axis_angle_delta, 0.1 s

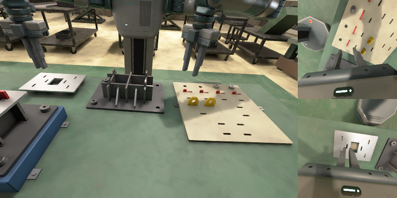R 508 -380 92, 0 1 -100, 1 100 1, 13. L 520 243 108, 0 -1 -100, 83 56 0, 45. Camera 1072 51 358, -80 4 -60, 1 100 6

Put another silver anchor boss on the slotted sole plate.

right position: 0.0 0.0 0.0; rotation: -1.00 -0.05 0.07 0.1
left position: -2.3 7.3 -1.2; rotation: 0.22 -0.10 -0.97 2.1
